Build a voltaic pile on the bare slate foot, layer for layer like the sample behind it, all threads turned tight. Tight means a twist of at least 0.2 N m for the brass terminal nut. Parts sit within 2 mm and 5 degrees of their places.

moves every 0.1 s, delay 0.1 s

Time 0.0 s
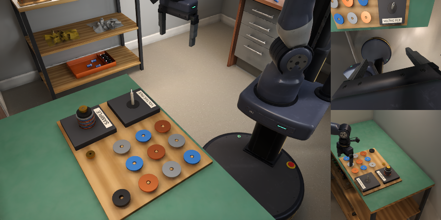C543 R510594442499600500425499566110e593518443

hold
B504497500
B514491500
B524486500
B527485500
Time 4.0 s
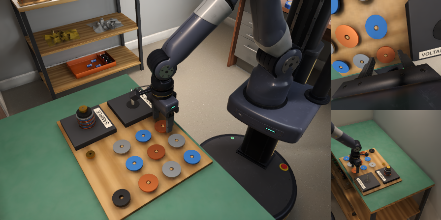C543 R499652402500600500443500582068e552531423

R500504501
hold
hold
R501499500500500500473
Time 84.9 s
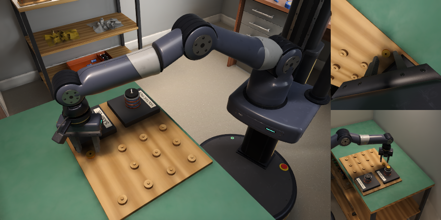C543 R444649372500600500400500498044e520574406

hold
R501499502
hold
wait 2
R501509501
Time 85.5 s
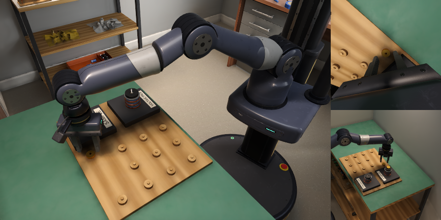C543 R444649373500600500400500498044e520573406

R501518501
R501517500
R501510500
hold
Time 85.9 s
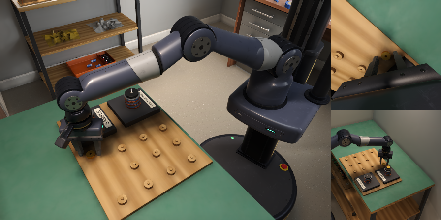C543 R444655373500600500400500498044e519576406

R500500501
R500499501500500500469
hold
R501499500
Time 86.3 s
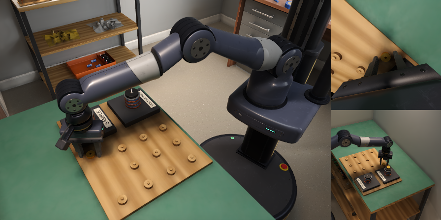C543 R444656373500600500400500498044e519576406

hold
hold
hold
hold
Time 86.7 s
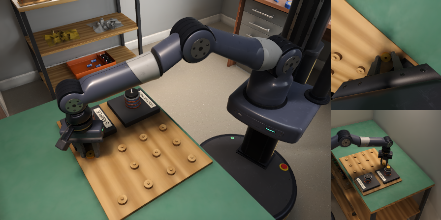C543 R444656373500600500400500498027e519576406

hold
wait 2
R501486501500492501500
R503473504500484501500
R510469518500481500500
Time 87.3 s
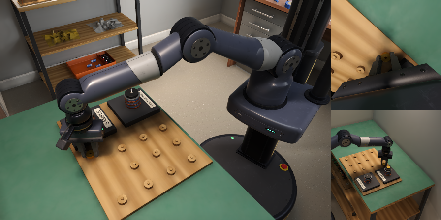C543 R444654373500600500400500493027e519575406

R518473534500481499500
R522476544500481500500
R524479546500482500500
R524480547500482500500
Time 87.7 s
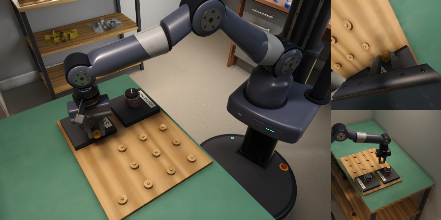C543 R450642385500600500406500465027e526557413

R524480547500481500500
R524481547500481500500
R525483548500481500500
R525488548500482499500
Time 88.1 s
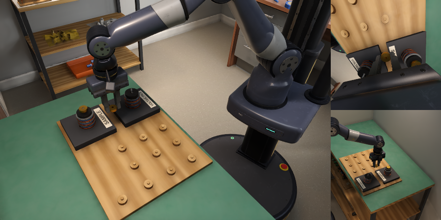C543 R460634406499600500420499440027e536542425

R523494545501482499500
R519498536501481500500
R514500525500482500500
R507500513500489500500
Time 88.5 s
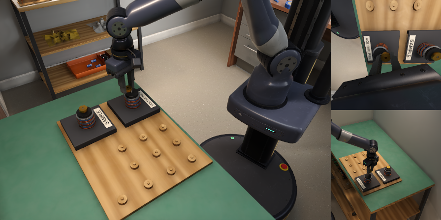C543 R471631426500600500442500418027e546533435

hold
hold
hold
hold
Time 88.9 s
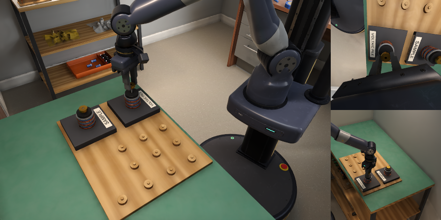C543 R471631428500600500448500415027e546532435

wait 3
R500501500
R500503500
R500504500
R501504500
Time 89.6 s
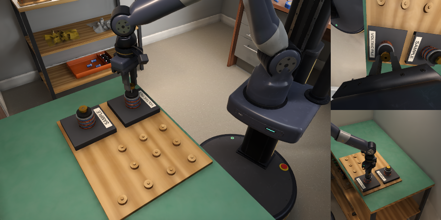C543 R471632428500600500447500415027e545533435

R501505500
R500506500
R500505500
R500504500
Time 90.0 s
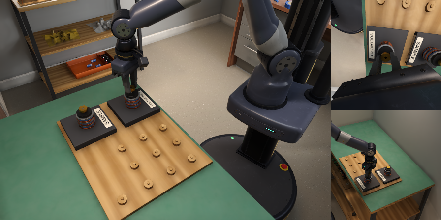C543 R471635428500600500447500415027e544534435

hold
hold
R500501500500523500500
R500500500500546500500
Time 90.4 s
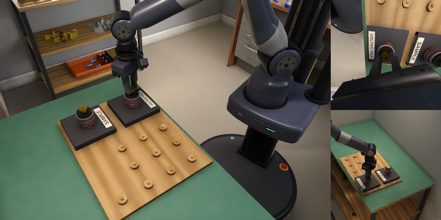C543 R471635428500600500447500415026e544534435

R500500500500555500500
R500500500500556500500
R500500500500556500500
R500500500501555500500
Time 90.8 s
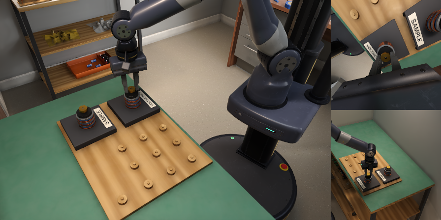C543 R471635428500600500401500484026e544534435

R500500500501555500500
R500500500500556500500
R500500500500555500500
R500500500500555500500
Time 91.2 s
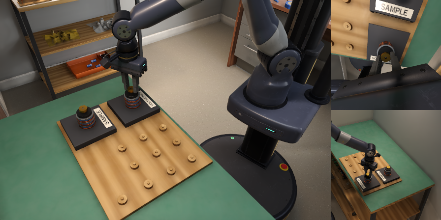C543 R472635428500600500416500554026e544534435

R500500500500555500500
R500500500500556500500
R500500500500556500500
R500500500500556499500
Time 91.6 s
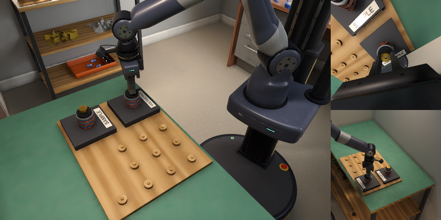C543 R472635428500600500483500598026e545533435

R500500500500555499500
R500500500501556500500
R500500500501556500500
R500500500500554500500
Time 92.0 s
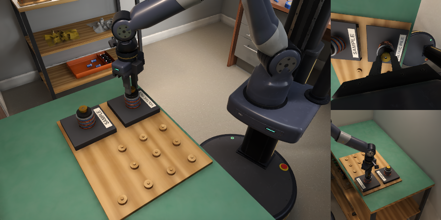C543 R472635428500600500562500578027e544534435

R500500500500555500500
R500500500501555500500
R500500500501555500500
R500500500500555499500
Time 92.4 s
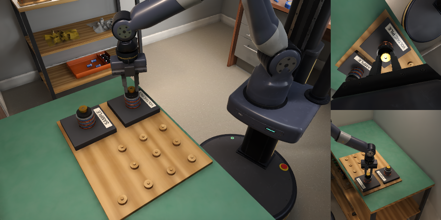C543 R472635428500600500600500508026e544534435

R500500500500555499500
R500500500500555500500
R500500500500555500500
R500500500500551500512
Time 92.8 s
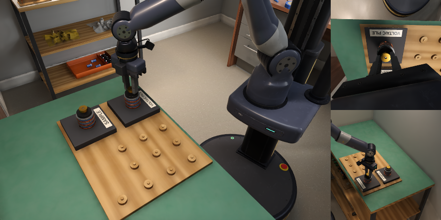C543 R471635428500600500573500431026e544534435

R500500500500532500500
hold
hold
R501499500500496500500
